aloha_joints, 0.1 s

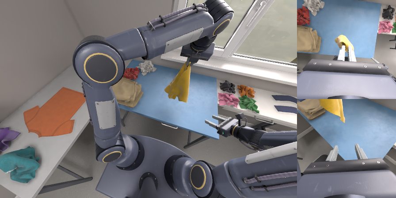R joints 2 18 -44 129 70 54 -150, 383 -268 980, 52 58 -63, 74 -67 0, 54. L joints -44 32 3 66 -33 80 46, 496 -39 1252, 41 0 -91, 0 -100 0, 9. Torso joints 554. Base. Camera 40 21 1555, 53 18 -83, 32 -95 0
[-0.760, 0.551, 0.049, 1.147, -0.571, 1.401, 0.808, 0.08, 0.033, 0.316, -0.773, 2.247, 1.217, 0.941, -2.611, 0.49, 0.554, 0.000, 0.000, 0.000]

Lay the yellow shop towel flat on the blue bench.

[-0.741, 0.550, 0.050, 1.128, -0.558, 1.421, 0.781, 0.04, 0.123, 0.432, -0.707, 2.201, 1.310, 1.083, -2.739, 0.49, 0.554, 0.000, 0.000, 0.000]
